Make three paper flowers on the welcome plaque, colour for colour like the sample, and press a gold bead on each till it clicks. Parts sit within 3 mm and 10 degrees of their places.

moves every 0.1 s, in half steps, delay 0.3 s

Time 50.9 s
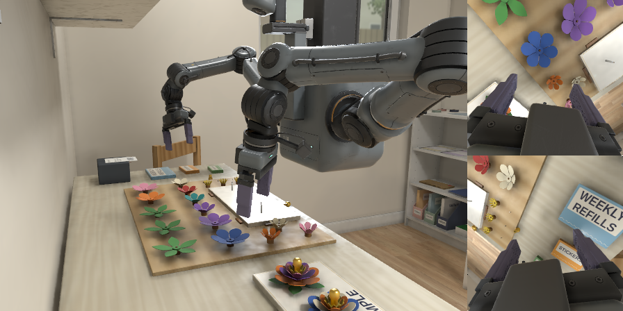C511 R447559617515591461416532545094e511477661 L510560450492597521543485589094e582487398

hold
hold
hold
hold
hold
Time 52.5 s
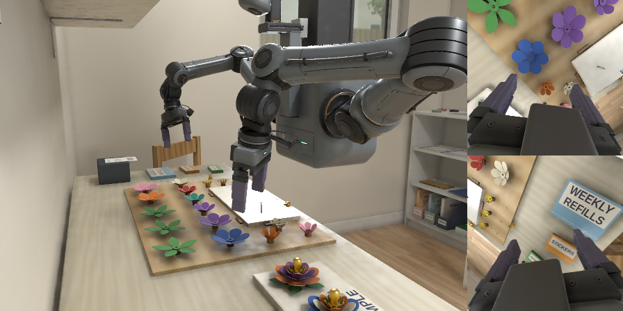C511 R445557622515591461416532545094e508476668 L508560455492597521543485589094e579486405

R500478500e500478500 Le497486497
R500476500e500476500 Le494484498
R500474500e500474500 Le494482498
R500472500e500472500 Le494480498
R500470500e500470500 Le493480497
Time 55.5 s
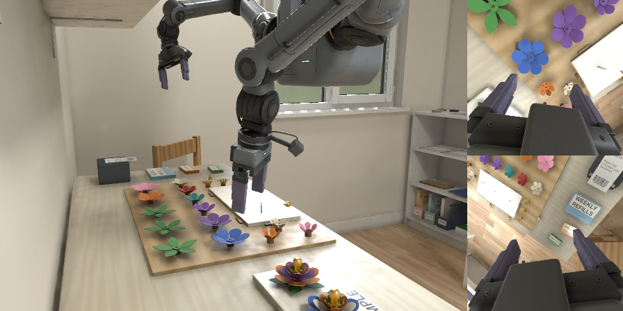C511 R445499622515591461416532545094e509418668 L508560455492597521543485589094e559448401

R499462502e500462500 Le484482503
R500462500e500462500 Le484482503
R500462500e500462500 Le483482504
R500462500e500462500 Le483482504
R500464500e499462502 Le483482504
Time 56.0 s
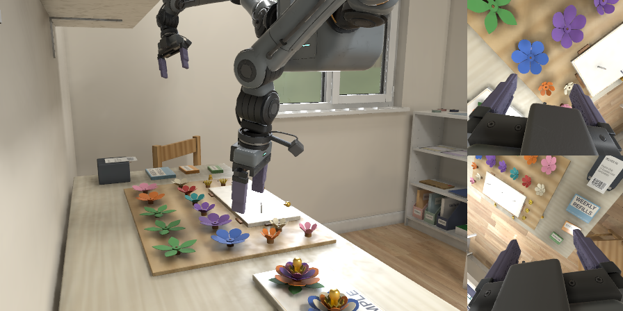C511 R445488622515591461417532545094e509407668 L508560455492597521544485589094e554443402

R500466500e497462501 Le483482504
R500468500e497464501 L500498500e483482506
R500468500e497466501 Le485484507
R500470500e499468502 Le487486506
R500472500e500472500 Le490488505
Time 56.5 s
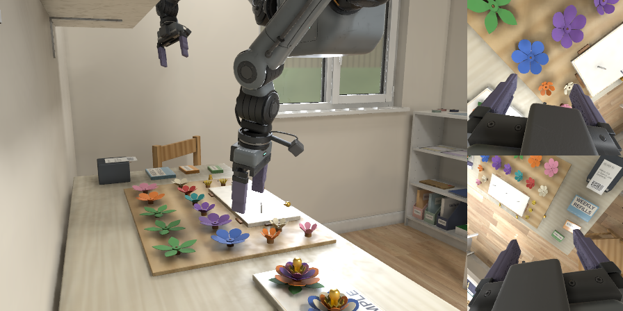C511 R445478622515591461416532545094e509397668 L508560455492597521544485589094e549438403

R500476500e500476500 Le492490505
R500476500e500478500 Le492490504
R500478500e500478500 Le492492504
R500482500e500482500 Le494492504
R500484500e500484500 L500498500e495494502
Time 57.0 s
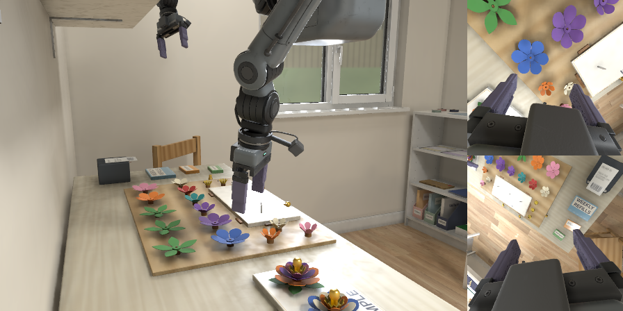C511 R445470622515591461416532545094e508389668 L508560455492597521543485589094e545434405

R500486500e500486500 Le497494503
R500488500e500488500
R500490500e500492500
R500492500e500494500
Re500496500
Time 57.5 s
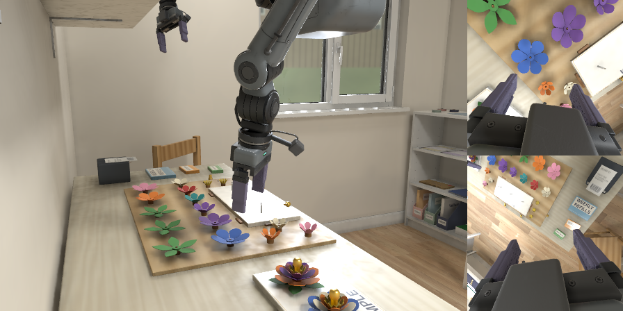C511 R445465622515591461416532545094e508384668 L508560455492597521544485589094e544432406

hold
hold
R499514487497496503478 L486502508499492508500e515514495
R494534470495492509500 L472504517498486516500e529532492
R492564448490488515500 L464508527495480526500e533544493
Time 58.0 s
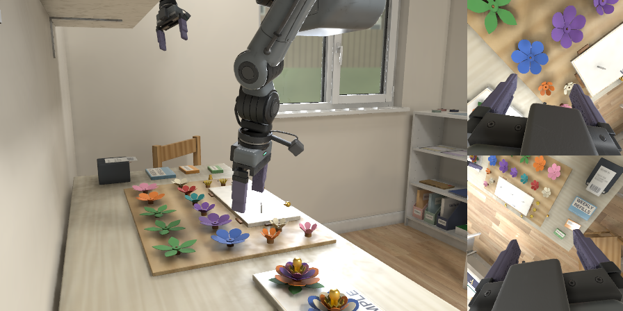C511 R445464622515591461416532545094e508382669 L508560455492597521544485589094e543432406

R488588429487484523500 L457508529490474533500e532556499
R485596420488486527500 L464506523484474532500e531560503
R485596415487490529500 L473502515479478528500e528560506
R486592411486494531500 L482498508476480525500e524558511
R487590410488496532500 L490498505474480522500e510550514
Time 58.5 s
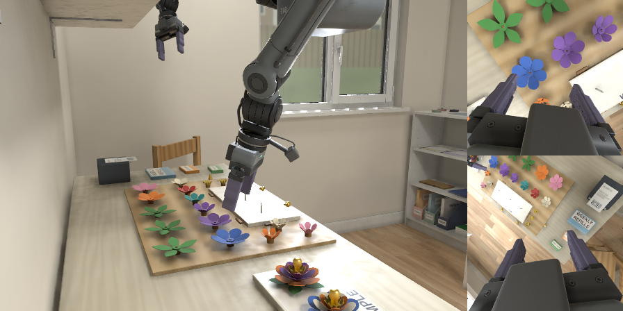C511 R443477612508589456410525535072e505393673 L500562460472595514532496595094e549441405

R489588410488500532500 L495496502471482519500
R491584409488504532500 L497492501470484517500
R495578411491508529500 L499490502469482514500
R497576411494512528500 L499490502468482511500
R497574411496516526500 L497490503472482507500
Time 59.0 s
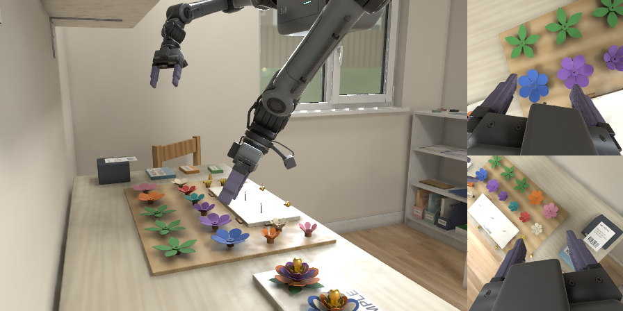C511 R440503587487583446404503528072e498419676 L495562463451586484511524597094e552456409

R499572412498518523500 L497492503478482500500
R503572413502522518500 L499494502485484494500
R505570414507526511500 L497496501491486490500
R503570412511528504500 L496498499496486488500
R503568412515530499500 L497500497499488487500
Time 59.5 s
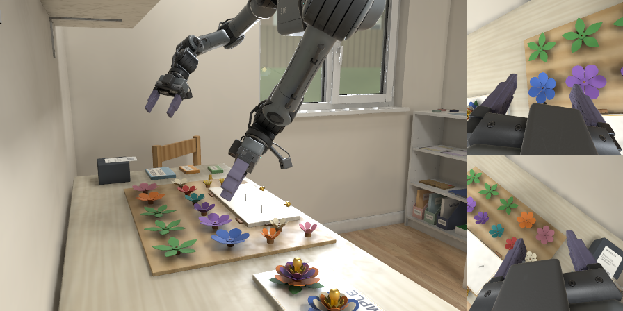C511 R439523563461573445410481539072e498455669 L495559463450574455493548587094e544466418

R508568411521532491500 L495498496499490487500
R512568411523534483500 L494498500501490485500
R512564412526532478500 L494498500506490485500
R515558416526530471500 L496500499508490484500
R517552416520528465500 L497500497511492483500
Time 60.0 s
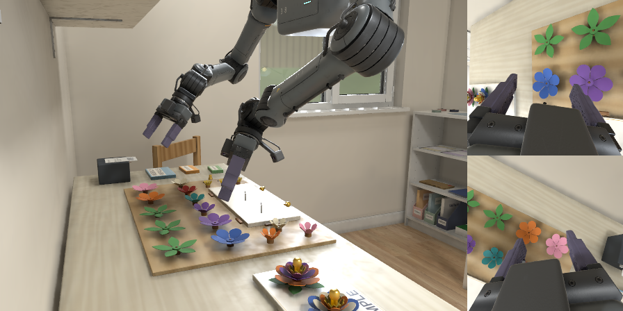C511 R440543539448578466423474559072e500489641 L494559463466577446488553584094e558480423

R520550420516524459500 L497500497515492484500
R529550423511520453500 L497500497516492485500
R537546424505518453500 L498500495518492486500
R533534440501512462500 L498500495522492487500
R522522459499508474500 L500502496526492488500
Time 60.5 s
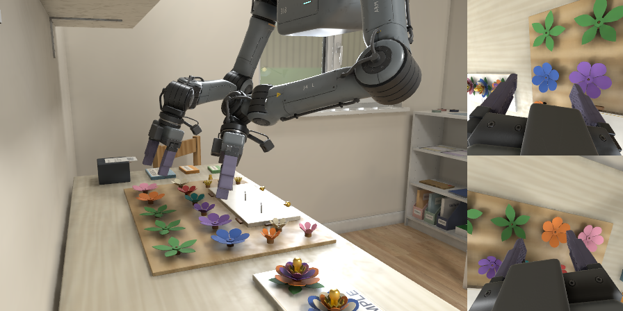C511 R444559516469595497435482574072e504503596 L494559463484586452489547588094e573493435

R508524479499506487500 L500502496528492489500
R502530494 L500502494531492492500
R499532502 L503504493531494497500
R499530502 L507506492532494499500
R498518499 L505504491527494502500
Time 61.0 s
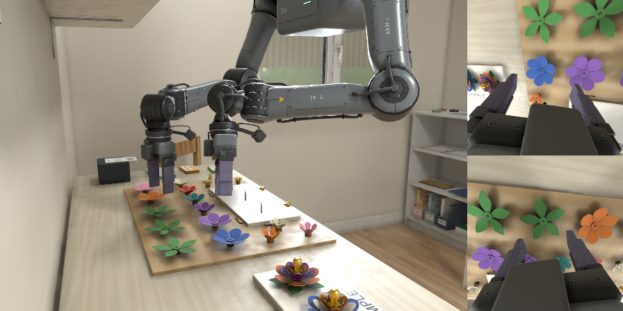C511 R451568502500600500440500580072e505499571 L494560461499596472487527595094e583505458

L502506494518496503500
R500500500 L500516496508498501500
L501528498
L501532498
L501530498
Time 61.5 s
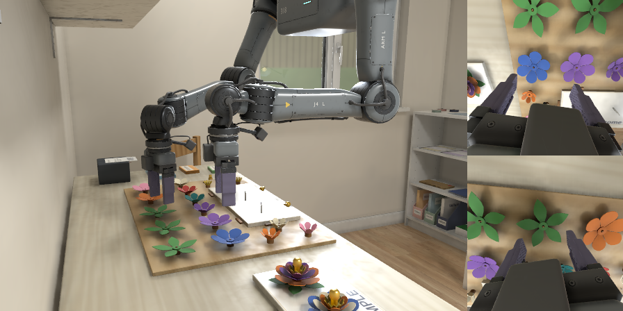C511 R451574502500600500441500580072e504498571 L495561460500600499483501598094e582509484

L500518500
hold
hold
hold
hold
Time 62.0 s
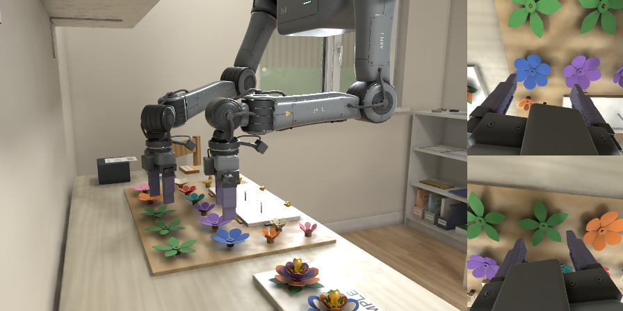C511 R451574502500600500441500580072e504498571 L495568460500600500482500598094e582509485

R502520501
R502538501
R502540501
R500532500
R502518501
hold
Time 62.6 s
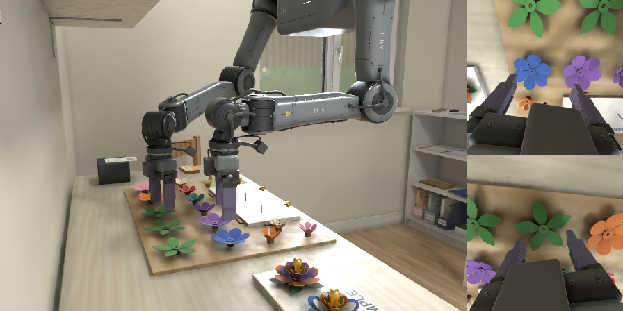C511 R451579502500600500441500580072e503498570 L495568460500600500482500598094e582509485

R500500500
hold
hold
R498500499
R498500499500500500481
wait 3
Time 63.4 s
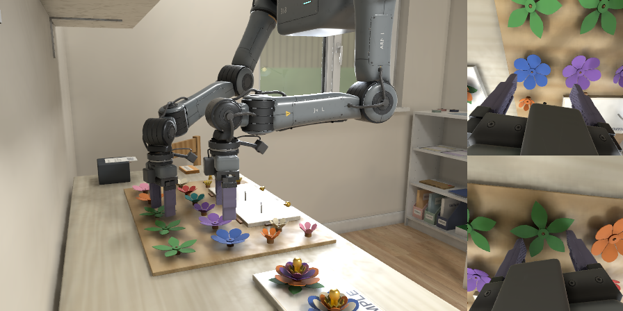C511 R451583502500600500441500580072e502497569 L495568460500600500482500598094e582509485

hold
hold
R500498500 L496500500500498500478
R500484500500500500490 L478502509500496500500
R500466500 L455504517500494500500
R504454506 L433504526500492500500
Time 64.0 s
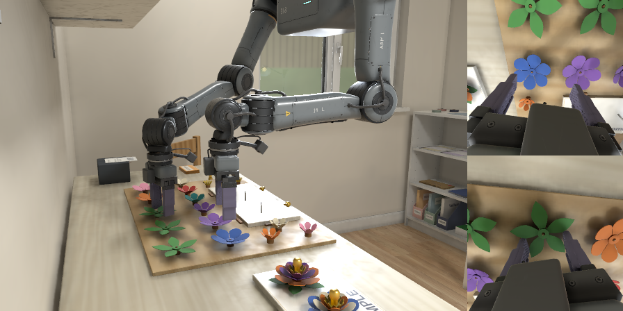C511 R451583502500600500441500580061e502497569 L495568460500600500482500598094e582509485

R512452513501502498500 L420506530499490502500
R528466528501510498500 L415508534499488502500
R546486543500518500500 L416508535502488501500
R562500557500522500500 L426508532502490501500
R570504565500524500500 L440510524500490500500
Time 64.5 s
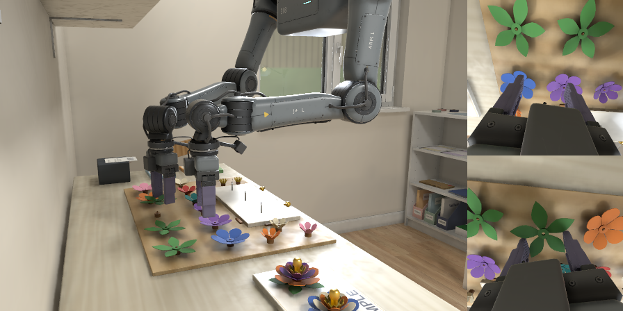C511 R452573503500600500441500581061e506500573 L481570465500600500476500597072e570508482

R573504566500524500500 L460520515
R573502566503524499500 L479526509
R575504567501524498500 L494520504
R573504566500524500500
R573504566500524500500
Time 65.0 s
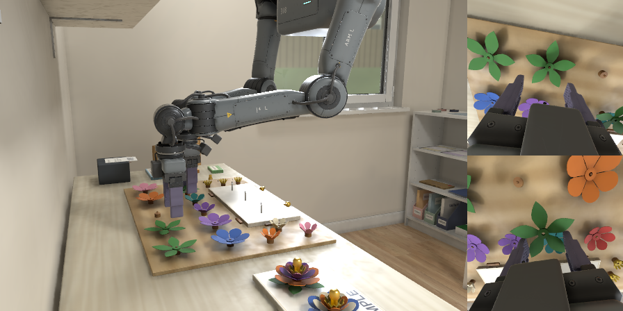C511 R469572518500600499458500591061e524508589 L463573472500600500467500594072e552505482

R572502565500524500500
R572502565501522498500
R568502564501522498500
R558502552500518500500
R541502539502514501500
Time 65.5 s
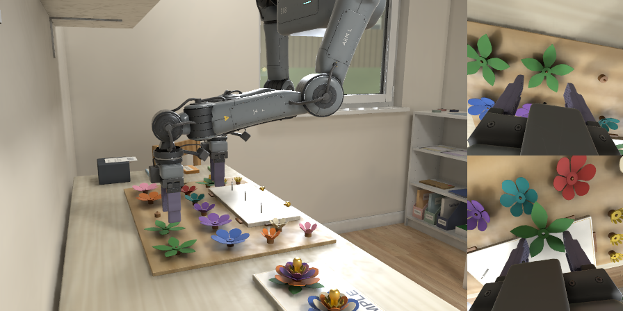C511 R489572537500600500481500598061e542508610 L462576473500600500467500594072e550504483

R521502519
R507500505500502500500
hold
hold
hold
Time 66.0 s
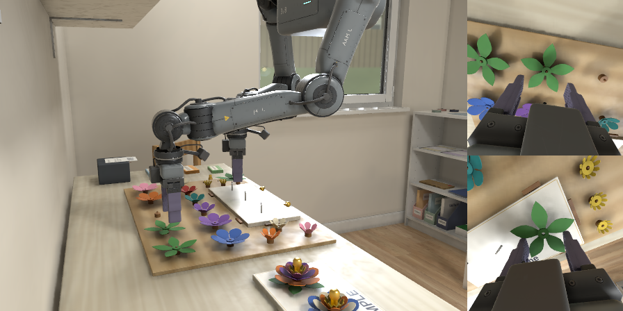C511 R502573549500600500495500600061e550503625 L462576473500600500467500594072e550504483

hold
R498508499500500511500 L500506500
R497516501500500517500 L502514501
R495520507500500513500 L499518504
R501520503 L501520503500498500500
R503514499 L503520499
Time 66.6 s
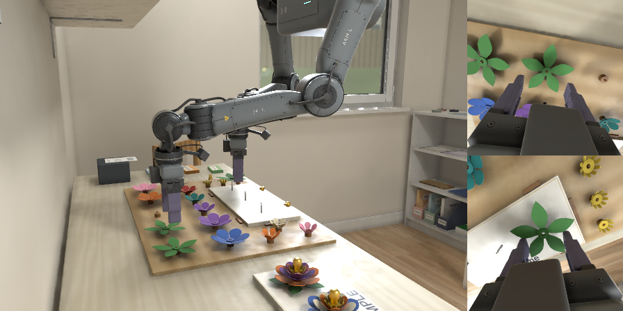C511 R503573549497600500496500600061e547503628 L462576472500600500467500594072e550504483

R498504499 L502518501
R496500499499500491500 L500514500
R500502500500500483500 L500512500
R502502501500500487500
R500500500501500496500
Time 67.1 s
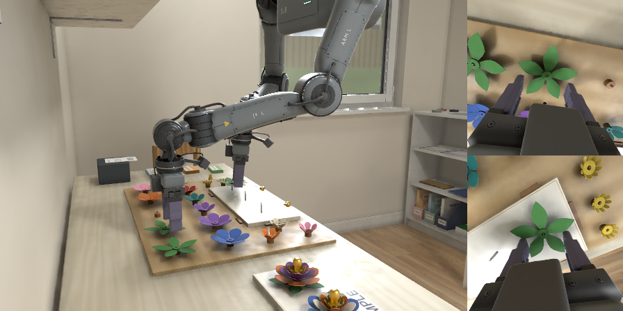C511 R502577550491600500496500600061e540502632 L463581473500600500466500594072e549504483

hold
R500500500
hold
hold
R500510500
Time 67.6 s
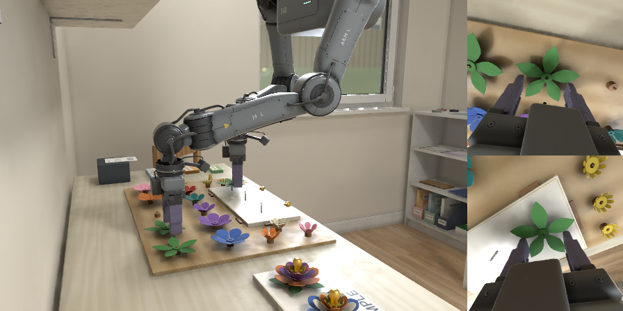C511 R502577550500600500496500600061e549503625 L463583473500600500466500594072e549504483

R500518500
R500520500
R500518500
R500512500
hold
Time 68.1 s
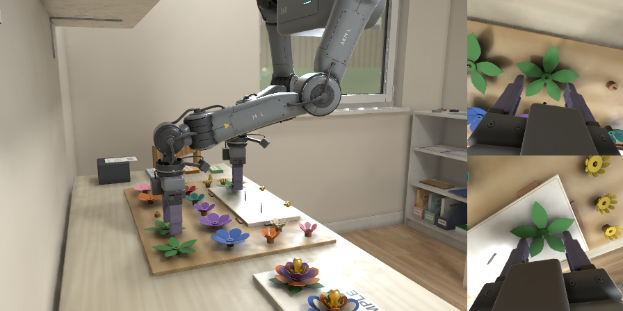C511 R502580550500600500496500600061e549503624 L463583473500600500466500594072e549504483

hold
R500498500500500500511 L500500500500500500481
hold
hold
hold
hold
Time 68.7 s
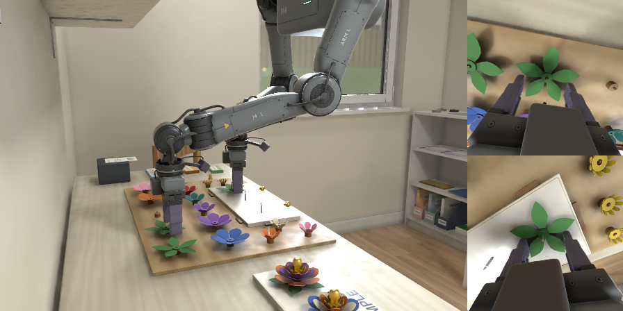C511 R502582550500600500496500600061e548504624 L463583473500600500466500594072e549504483

hold
R500496500 L499498502
R500474500 L499482502
R498452499500500500514 L502466501500500500490
R489448496500498500500 L510454502
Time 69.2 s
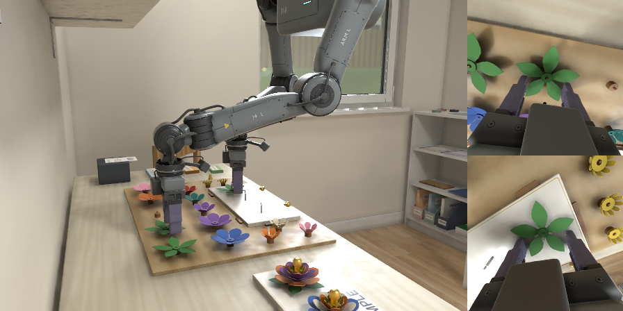C511 R502582550500600500496500600072e548504624 L463583473500600500466500594061e549504483

R476458491500496500500 L521452508500502500500
R449476483500492500500 L545468517500506500500
R426492474500488500500 L569490528500512500500
R413500469501484498500 L585502534500514500500
R406502467500482500500 L593504537501514498500
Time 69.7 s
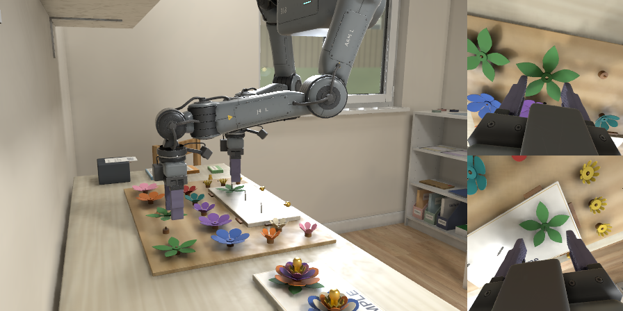C511 R499572549500600500494500600074e550504623 L465573474500600500467500594061e554505483

R401502467500484500500 L597504539501514498500
R403500468500484500500 L596504540500514500500
R404500466499484502500 L596504540500514500500
R403502468499484502500 L594502540501514498500
R402502470500484500500 L594502540501514498500
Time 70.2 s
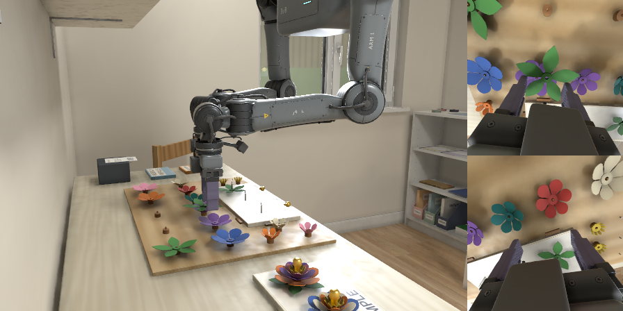C511 R475571541500600500480500598086e540508603 L488572483500600500479500598061e578509484

R405500468500484500500 L591504536500512500500
R415500470499484502500 L578504531500510500500
R428504475499486502500 L557502524500508500500
R450516485500492500500 L529500513
R473526492e462486494
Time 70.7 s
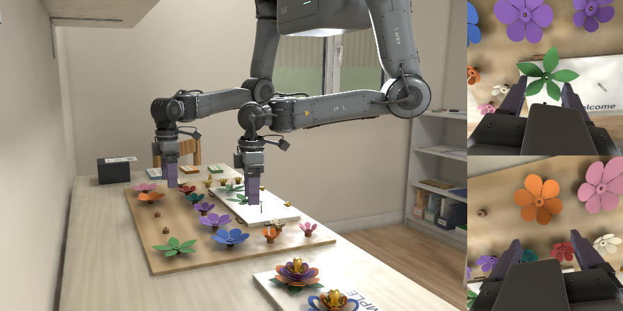C511 R449571532501600500465500594086e518507588 L514573494500600500491500600061e602505479

R490520498
hold
R503502499
hold
L500500500
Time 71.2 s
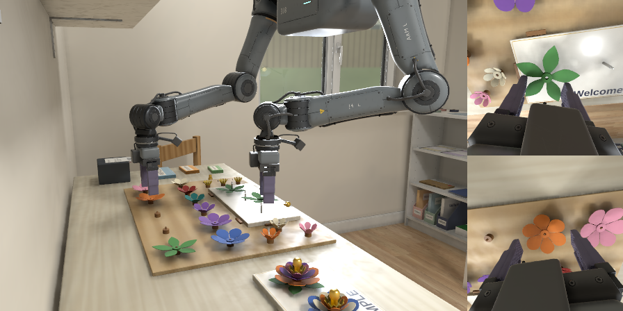C511 R437575528500600500459500591086e505502583 L522573497500600500495500600061e608503476

hold
hold
R500504500 L503508499501500509500
R500510500 L503516499500500517500
R501514498 L504518500499500515500
R499514497 L500518500
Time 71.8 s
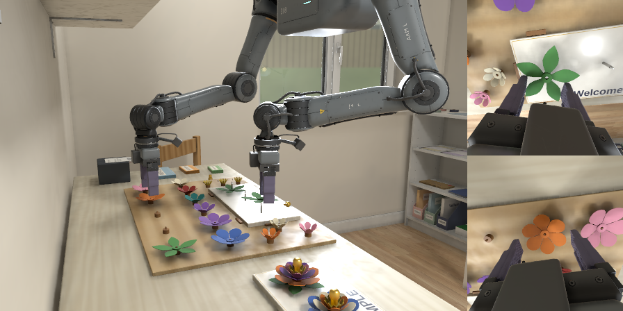C511 R437576528500600500459500591086e505502583 L522573497500600500495500600061e608503476

R498514499 L498512499
R499514502 L497506501501500498500
R502512501 L500502500500500489500
R500508500 L500500500500500483500
L498500499500500487500
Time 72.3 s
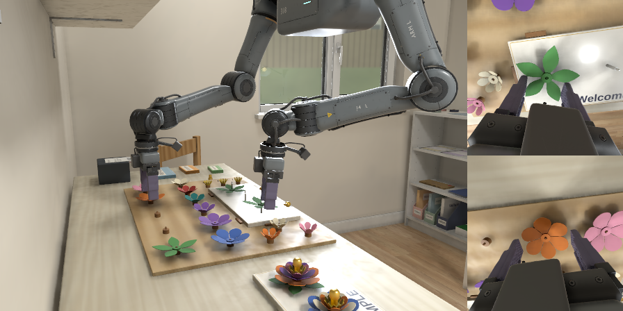C511 R437579527500600500459500591086e504502583 L522577497491600500495500600061e611501473

L500500500
hold
R500502500
hold
hold
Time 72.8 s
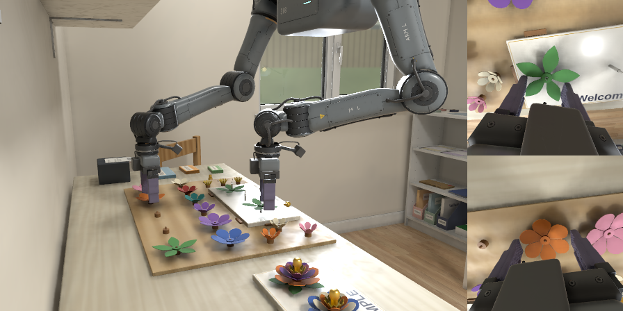C511 R437581528500600500459500591086e503501583 L522578497500600500495500600061e608503477

L500510500
L500520500
L500522500
L500518500
L500510500
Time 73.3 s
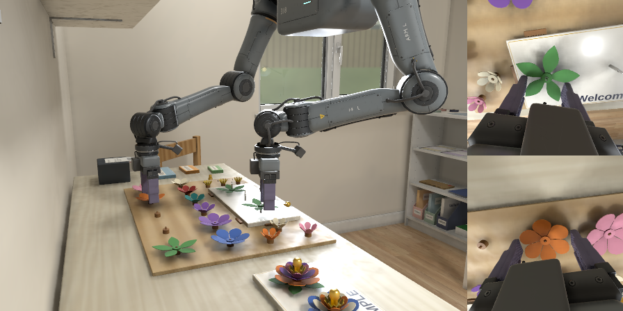C511 R437581528500600500459500591086e503501583 L522579497500600500495500600061e608503477

hold
hold
R500500500500500500491 L500500500500500500511
hold
hold
hold
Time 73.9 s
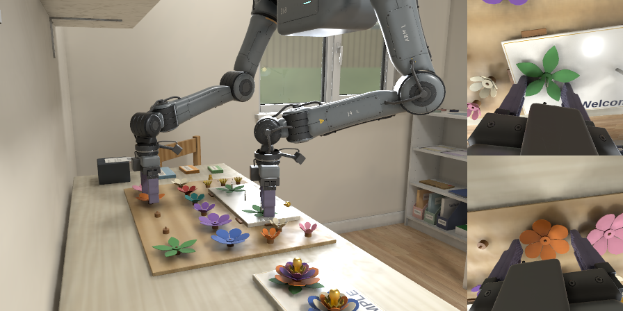C511 R437581528500600500459500591086e503501583 L522582497500600500495500600061e607503478

hold
hold
R500490500 L500486500
R500472500 L500462500
R506458502 L496450500500498500494
R515450506 L485452501
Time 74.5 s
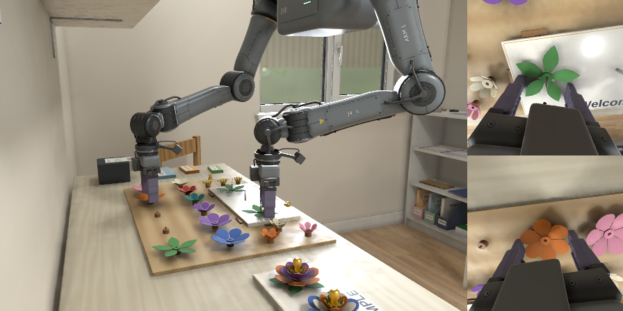C511 R437581528500600500459500591077e503501583 L522582497500600500495500600072e607503478

R534458513 L464464504500492500500
R559480520500502500500 L438484506500484500500
R579498528 L419498510500480500500
R592504535500504500500 L408502510500478500500
R597504537 L402502510500476500500
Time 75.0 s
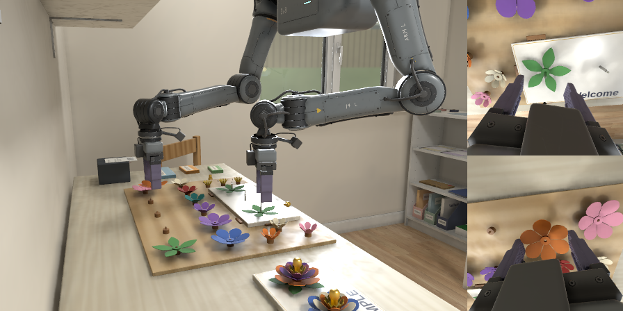C511 R441571529500600500459500591077e510504584 L518571497500600500492500600072e605504476

R599504537500504500500 L402502510500474500500
R598502535 L410502511500476500500
R598504535501502498500 L422502509500478500500
R598504535501502498500 L442510506502484501500
R596504534500504500500 L464524504
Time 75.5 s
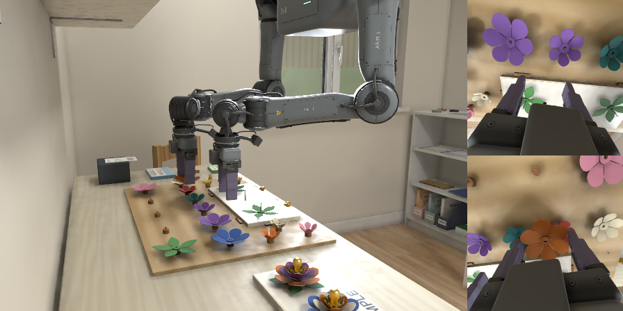C511 R466571538499600500462500592077e533509598 L493572500500600500470500595066e581509482

R589504531 L484526503
R569502526501502498500 L496514500
R543500516
R519500505
hold
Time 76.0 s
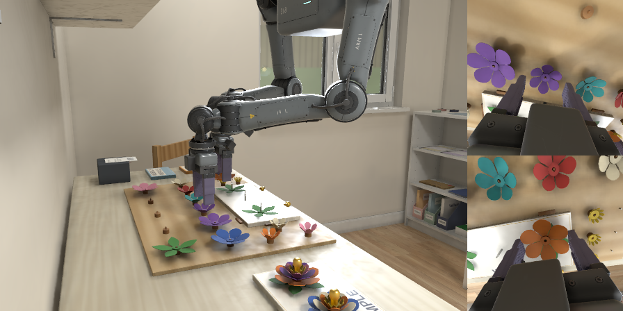C511 R492571548499600500464500593077e549506616 L479576502500600501459500591066e567508488

hold
hold
hold
R498506499498500506500 L500504500500498500500
R498514499496500511500 L500508500
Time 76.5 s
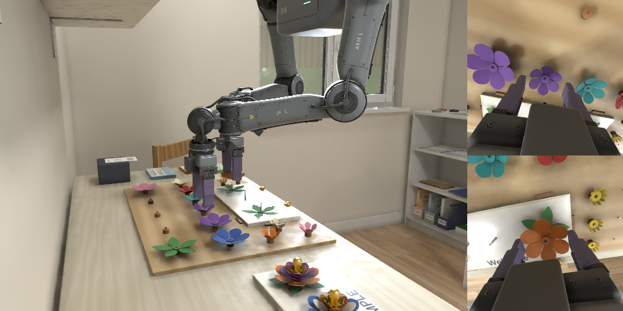C511 R498571550500600500465500594077e552504621 L479576502500600501459500591066e567508488

R499518502 L499510502
R500516500 L499512502
R501512498 L501512498498498499500
R498506499 L500512500
R496502499502500494500 L500510500
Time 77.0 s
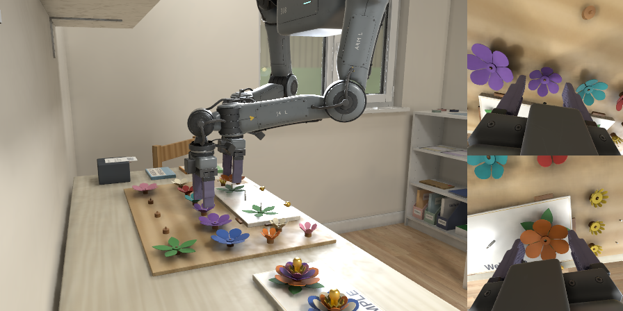C511 R498574550495600498465500594077e546503626 L479578502500600501459499591066e567508488

R500504500504500491500 L500508500
R502504501503500493500
hold
L500500500
hold
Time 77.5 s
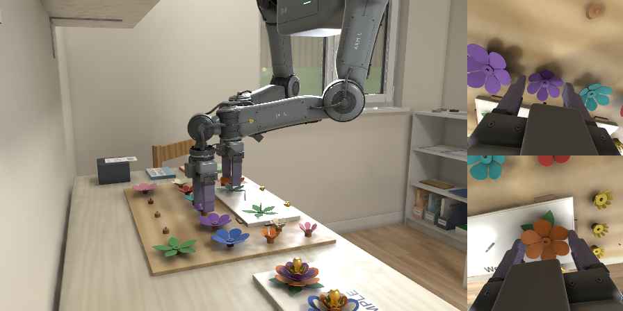C511 R498576549499600499465500594077e549504622 L479581502500600500458500591066e566508488

hold
R500512500
R500524500500500500509 L500500500500500500491
R500518500
R500506500
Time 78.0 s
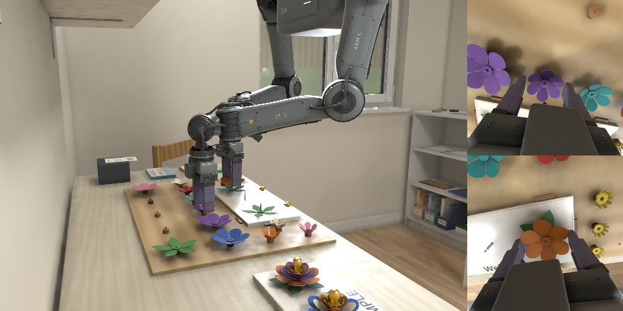C511 R498576549500600500465500594077e550504621 L479581502500600500458500591066e566508488

hold
hold
hold
R500496500 L500498500
R500476500 L500486500
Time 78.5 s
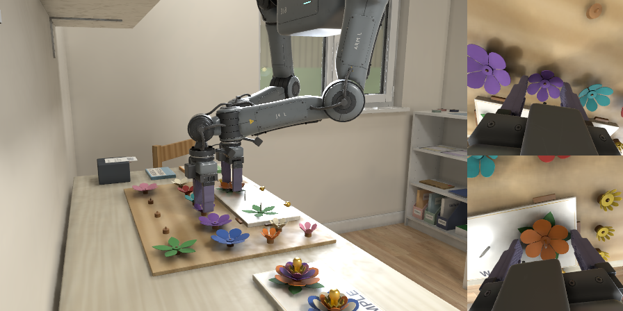C511 R498579549500600500465500594086e548505621 L479581502500600500458500591058e566508488

R496456500 L500470500
R481458499500496500500 L503458503
R461472500500492500500 L505452510500502500500
R435486503500486500500 L508464524500508500500
R414496506500482500500 L515482540500516500500
